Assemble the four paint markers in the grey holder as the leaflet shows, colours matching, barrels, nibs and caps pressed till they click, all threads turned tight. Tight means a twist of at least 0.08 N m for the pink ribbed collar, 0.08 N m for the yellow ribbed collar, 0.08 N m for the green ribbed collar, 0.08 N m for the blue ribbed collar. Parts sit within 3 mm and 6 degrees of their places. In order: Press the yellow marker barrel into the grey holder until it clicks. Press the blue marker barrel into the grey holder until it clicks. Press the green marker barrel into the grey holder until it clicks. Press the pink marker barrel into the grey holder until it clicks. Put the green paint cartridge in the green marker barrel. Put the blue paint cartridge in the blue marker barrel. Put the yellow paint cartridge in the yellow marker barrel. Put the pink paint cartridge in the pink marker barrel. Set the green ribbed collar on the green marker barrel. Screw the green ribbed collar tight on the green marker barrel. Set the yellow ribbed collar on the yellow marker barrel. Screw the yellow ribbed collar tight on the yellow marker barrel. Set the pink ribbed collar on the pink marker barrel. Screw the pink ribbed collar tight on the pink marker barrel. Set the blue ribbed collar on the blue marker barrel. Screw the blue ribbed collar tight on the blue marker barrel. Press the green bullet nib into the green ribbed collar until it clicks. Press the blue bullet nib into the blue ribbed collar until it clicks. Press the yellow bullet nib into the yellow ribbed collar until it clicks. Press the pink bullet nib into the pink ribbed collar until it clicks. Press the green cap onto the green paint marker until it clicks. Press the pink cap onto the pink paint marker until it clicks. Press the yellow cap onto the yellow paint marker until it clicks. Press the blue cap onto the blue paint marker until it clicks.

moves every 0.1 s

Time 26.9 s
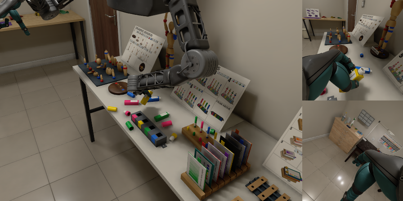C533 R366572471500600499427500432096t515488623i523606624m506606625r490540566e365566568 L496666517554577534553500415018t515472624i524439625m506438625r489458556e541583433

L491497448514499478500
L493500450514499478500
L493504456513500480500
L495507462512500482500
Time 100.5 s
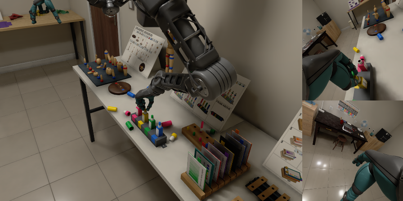C533 R379572527500600500400500498096t515488623i523606624m506606625r490540566e442566599 L494665488502600507589502455014t515470624i525439626m506443625r490458557e545578396

L506474499499505500500i499489499m500485500r500502508e498492485
L516474496499509500500m500494501e496488479
L527477493499514500500i500501500r500500504e496483475
L540482490499518500500e494479472
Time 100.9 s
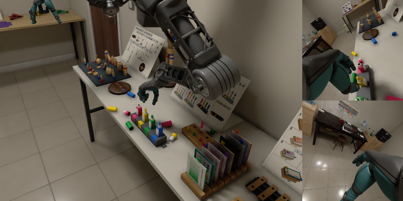C533 R379572527500600500400500498096t515488623i523606624m506606625r490540566e442566599 L501654486502600506582501443036t515479624i524427625m506428625r490460565e544573387

L548488487498520500500
L554494486498522500500
L557498486499523500500
L557502485499522500500
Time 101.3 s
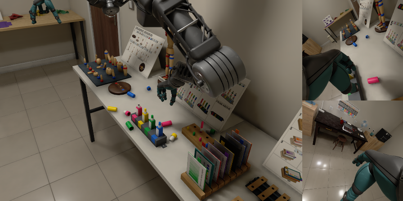C533 R379572527500600500400500497096t515488623i523606624m506606625r490540566e442566599 L523651480503600502560500420036t515479624i524428625m506428625r490460566e541563377

L557506485498522501500
L556511486498522501500
L554514486499522500500
L548516487499520500500
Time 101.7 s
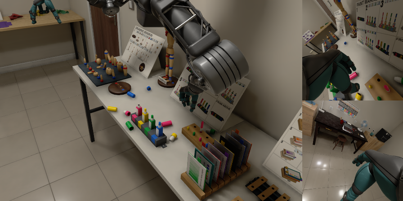C533 R379572527500600500400500498096t515488623i523606624m506606625r490540566e442566599 L548655473502600499530498405036t515479624i524428625m506428625r490460566e540559373

L541519489499518501500
L531521492499515500500
L520522495499511500500
L509519497500507500500e496512506
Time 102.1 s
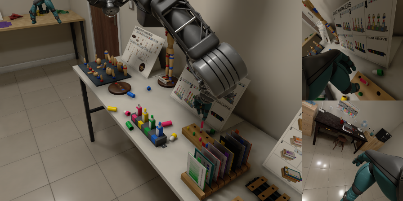C533 R379572527500600500400500498096t515488623i523606624m506606625r490540566e442566599 L562664469500600497508497400036t515479624i524428625m506428625r490460566e541562376

L503514499
L499508499
hold
hold
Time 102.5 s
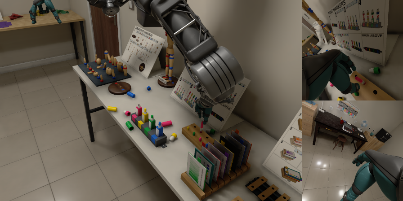C533 R379572527500600500400500498096t515488623i523606624m506606625r490540566e442566599 L563668469500600497505498400036t515479624i524428625m506428625r490460566e540564377

L500504500t500496500i500504500m500505500
L500508500
L499510501499500500500t500496500i500504500m500505500
L499511501t500497500i500504500m500505500
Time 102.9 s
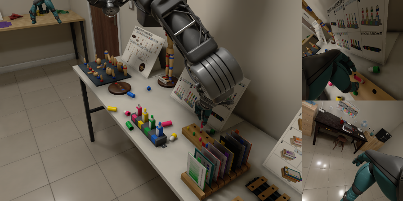C533 R379572527500600500400500498096t515488623i523606624m506606625r490540566e442566599 L562671468500600497505497400027t515475624i524432625m506433625r490460566e540566378

L500510501t500497500i500504500m500505500
L501508500t500497500i500504500m500505500
L500504500t500497500i500504500m500505500
Lt500497500i500504500m500505500
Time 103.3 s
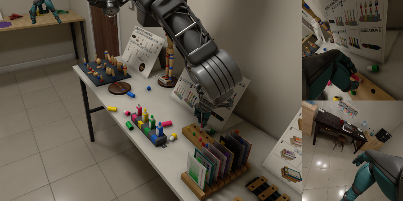C533 R379572527500600500400500498096t515488623i523606624m506606625r490540566e442566599 L562674469500600497505497400019t515472624i524437625m506439626r490460566e541567380

Lt500496500i500504500m500505499
Lt500502500i500505500m500505499
Li500505500m500505500
Li500505500
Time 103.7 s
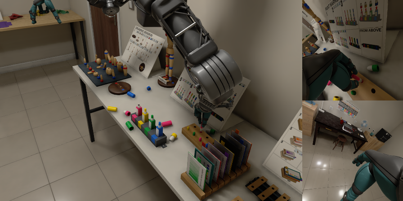C533 R379572527500600500400500498096t515488623i523606624m506606625r490540566e442566599 L562674469500600497505497400012t515472624i524442625m506445625r490460566e541567380

Li499505500m500504500
Li499505500
Lt500497500i499501500m500501500
Lt501492499i499502499m500502499r500500499
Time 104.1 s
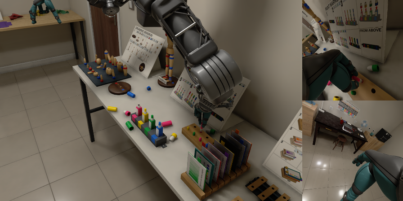C533 R379572527500600500400500498096t515488623i523606624m506606625r490540566e442566599 L562674469500600497505497400009t515472624i523447626m506449625r490460566e541567380

L500494500t501488498i499504498m500504498r500500497
L500487500t501489497
L501480500t501490498i499505498m500505498r500500497
L501476500i499506498r500500497
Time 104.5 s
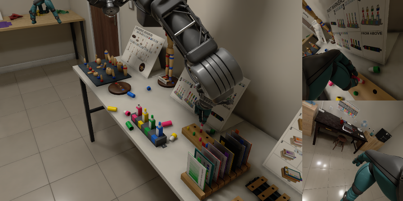C533 R379572527500600500400500498096t515488623i523606624m506606625r490540566e442566599 L562669469500600497505497400002t516466623i523448625m506451624r490460563e540565378

L499475501500499500500
L496475501499498500500t500491497i499508498m499505498r500499497
L489474505500494500500t500491497r500499497
L480475509500489500500
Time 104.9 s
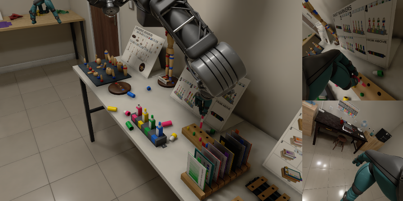C533 R379572527500600500400500498096t515488623i523606624m506606625r490540566e442566599 L561659469500600496507496400000t515465624i524448626m506453624r490459559e540560374

L468477514500485500500t501491498i497509496m500501500r500499498
L459478517500483500500e500500500
L452479520500482501500t502495499i497508497m501499501r500499498
L447481522500481501500r500499499
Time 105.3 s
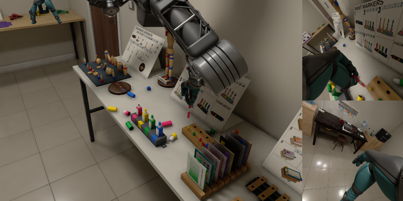C533 R379572527500600500400500498096t515488623i523606624m506606625r490540566e442566599 L543648477501600497534496406000t514464624i524448626m506454624r490458557e540560374

L445484523500480501500
L444487523500480501500i498507498
L444489524500480501500
L443491524500480501500t501494498i498509496
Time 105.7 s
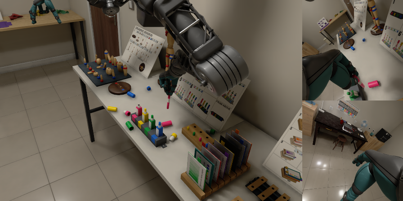C533 R379572527500600500400500498096t515488623i523606624m506606625r490540566e442566599 L519642487502600497560497420000t515465624i524447626m506454624r490457556e545566383

L444494523500480500500i497510495m500499501e508527537
L446497523500480500500i497509496e505528541
L451501521500481501500t502493498e504525542
L458505518500483501500
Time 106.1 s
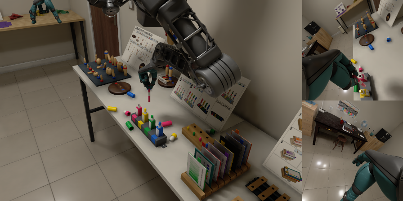C533 R379572527500600500400500498096t515488623i523606624m506606625r490540566e442566599 L496640497503600498581497442000t515465624i524448626m506455624r490457556e548578400

L468511512500486501500i497510496
L478515508500489500500t502492498
L489515504500493500500
L496513502i498509497
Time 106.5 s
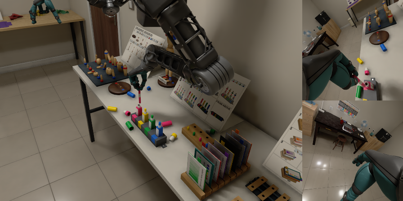C533 R379572527500600500400500498096t515488623i523606624m506606625r490540566e442566599 L485646501503600498590497457000t515465624i524448626m506455624r490457556e548583411

L500508500
Li497511496
Li496512495
Lt502494498i497510496m500498501
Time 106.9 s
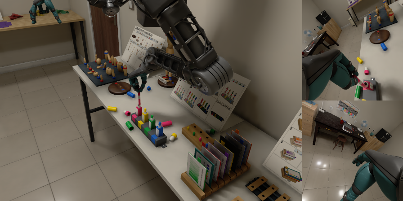C533 R379572527500600500400500498096t515488623i523606624m506606625r490540566e442566599 L485648502503600498590497457000t515464624i524448626m506454624r490457556e547583412

Lt502495498i498508497
L500500500502500501500
L500501500503500501500i497508496
L499501499504500501500t501493499i498505498m500502499
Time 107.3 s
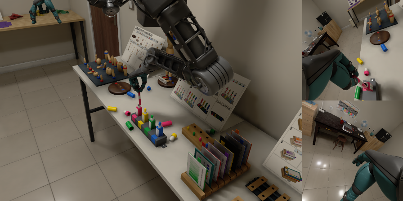C533 R379572527500600500400500498096t515488623i523606624m506606625r490540566e442566599 L485648502502600500590499457000t515465623i525449626m506454624r490457556e547583410

L499501499505500501500
L499501499505500502500
L500501499504500502500
L500503499503500501500i497507497
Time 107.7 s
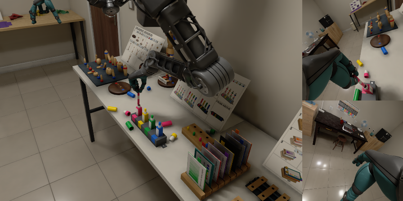C533 R379572527500600500400500498096t515488623i523606624m506606625r490540566e442566599 L485649501499600507590504457000t515464624i525447626m506454624r490457556e547582407

L500506499
L500508500
L500508500
L500510499t501492497
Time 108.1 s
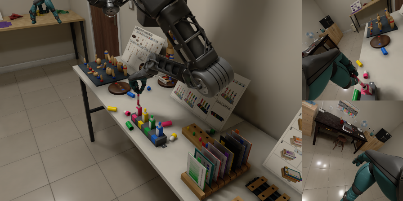C533 R379572527500600500400500498096t515488623i523606624m506606625r490540566e442566599 L484651502499600509590505457000t515464624i524448626m506457623r490457556e546582407

L500509499t500491497i498508498
L501506500t500491497i498509497m500498502
L501504500i497510496
Lt500491497i497509497m500501500
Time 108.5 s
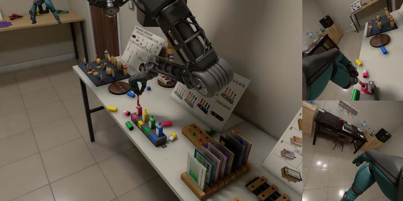C533 R379572527500600500400500498096t515488623i523606624m506606625r490540566e442566599 L485653502499600509590505457000t516463623i525448626m505457623r490457556e546583407

L500503499
L500502499
L500499500
L500496501
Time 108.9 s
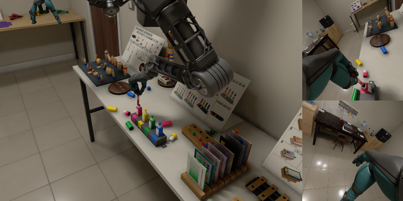C533 R379572527500600500400500498096t515488623i523606624m506606625r490540566e442566599 L485653501499600509590504457000t516463624i524448626m505458623r490457556e546583407

L500494501
L500494500
hold
hold
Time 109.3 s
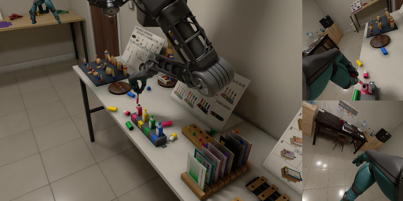C533 R379572527500600500400500498096t515488623i523606624m506606625r490540566e442566599 L484650502499600509590504457000t516463624i524448626m505458623r490457556e547582407

hold
L500501501500500499500
L500501501499500497500
L500502500499500496500
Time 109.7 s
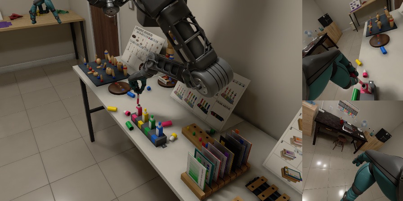C533 R379572527500600500400500498096t515488623i523606624m506606625r490540566e442566599 L485651502502600508590501457000t516463624i524448626m505458623r490457556e546583407

L500502500499500495500
L499502499499500495500
L499502500499500496500
L500504500
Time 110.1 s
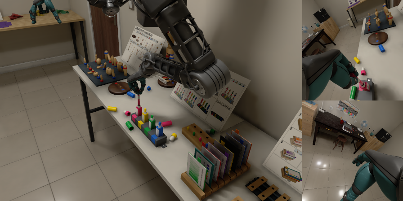C533 R379572527500600500400500498096t515488623i523606624m506606625r490540566e442566599 L485652502508599506590495457000t516463624i524448626m505458623r490457556e545584408

L500506500
L500507500
L500508500
L500508500
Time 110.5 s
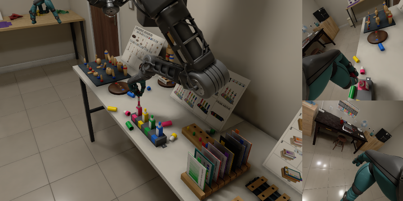C533 R379572527500600500400500498096t515488623i523606624m506606625r490540566e442566599 L485655502509599506590495457000t516463624i524448626m505458623r490457556e544585409

L500507499
hold
L500501500
hold
hold
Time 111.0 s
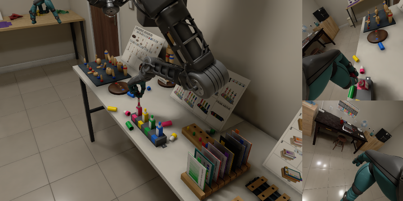C533 R379572527500600500400500498096t515488623i523606624m506606625r490540566e442566599 L485657501508599506590495457000t516463624i524448626m505458623r490457556e544585409

L500504500
L500509500
L500514500
L500518500e494505501
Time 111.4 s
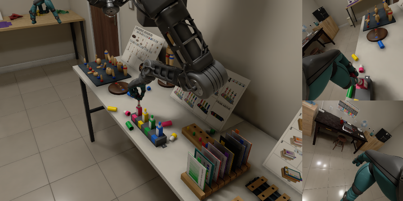C533 R379572527500600500400500498096t515488623i523606624m506606625r490540566e442566599 L485661501509599506590495457000t516463624i524448626m505458623r490457556e543586410

L500520500
L500519500
L500512500
L500505500
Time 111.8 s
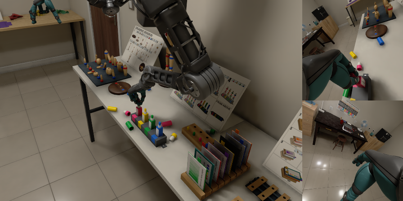C533 R379572527500600500400500498096t515488623i523606624m506606625r490540566e442566599 L485668501508599506590495457000t516463624i524448626m505458623r490457556e541588411

hold
hold
L500500500
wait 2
Lt500495499i499504499
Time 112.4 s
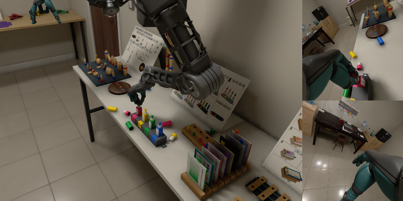C533 R379572527500600500400500498096t515488623i523606624m506606625r490540566e442566599 L485668502508599506590495457000t516463624i524448626m505458623r490457556e541588411

Lt500501500i500499500
Lt500502500i500498500m500498500
L500499501t500504499i500495500m500495500
L500494501t500510500i500487499m501478504r500501502
